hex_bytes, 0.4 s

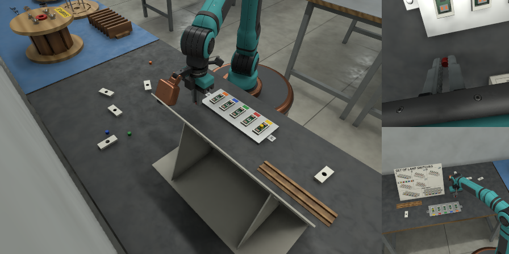R 14 584 664, 0 100 0, 68 0 -73, 11. Base. Camera 636, -1 74 67, 100 1 0

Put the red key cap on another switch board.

A7FB1376D81780681FEE9800800800
